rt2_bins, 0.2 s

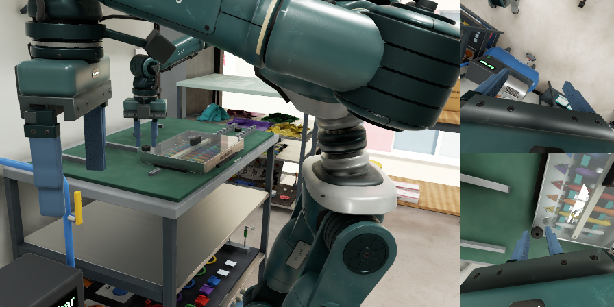R 446 -264 910, 0 0 -100, -100 -6 0, 32. L 360 478 1089, 0 0 -100, 0 100 0, 110. Base. Camera 203 885 1251, 1 -95 -30, -100 -2 4

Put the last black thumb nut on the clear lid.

0 120 115 138 128 128 136 179 128 128 128 128 128 128 0 128 128 128
